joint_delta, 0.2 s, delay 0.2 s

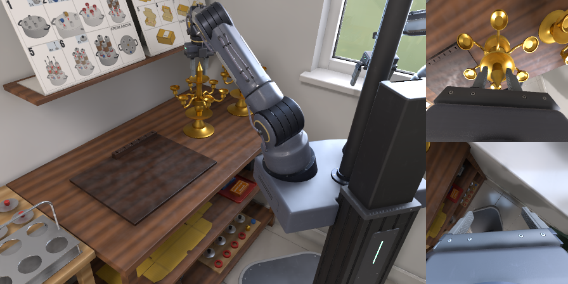R joints -9 -17 -5 130 -30 56 26, 307 -271 304, 25 -5 -97, -17 -99 0, 110. L joints 13 43 17 59 -32 81 -168, 592 309 274, 0 0 -100, 12 -99 0, 40. Torso joints 539. Base. Camera -704 604 799, 81 -23 -54, -25 -97 3

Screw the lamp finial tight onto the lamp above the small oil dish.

L496496502488502516495500 B500500500
